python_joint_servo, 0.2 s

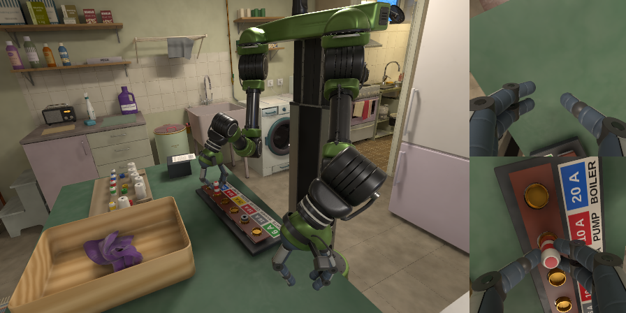R joints -31 11 120 -27 -102 -145, 475 -32 78, -5 1 -100, -96 27 5, 12, tips 0 -14 145, 12 15 147, -12 15 146. L joints 33 34 89 39 -104 125, 598 471 113, 0 0 -100, 77 -63 0, 30, tips 0 24 145, 12 -23 147, -12 -23 147. Torso joints 593. Base. Camera 902 685 529, -55 -74 -38, -78 62 -7
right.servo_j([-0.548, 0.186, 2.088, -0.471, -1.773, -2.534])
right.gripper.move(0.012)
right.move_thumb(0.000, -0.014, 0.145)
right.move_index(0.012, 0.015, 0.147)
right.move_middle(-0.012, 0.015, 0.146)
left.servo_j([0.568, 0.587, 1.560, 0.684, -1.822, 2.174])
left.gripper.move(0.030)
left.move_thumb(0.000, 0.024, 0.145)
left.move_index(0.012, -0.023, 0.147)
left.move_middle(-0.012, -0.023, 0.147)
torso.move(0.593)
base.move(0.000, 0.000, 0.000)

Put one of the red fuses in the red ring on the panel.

right.servo_j([-0.547, 0.187, 2.090, -0.471, -1.775, -2.535])
right.gripper.move(0.000)
right.move_thumb(0.000, -0.012, 0.145)
right.move_index(0.012, 0.013, 0.146)
right.move_middle(-0.012, 0.013, 0.146)
left.move_thumb(0.000, 0.024, 0.146)
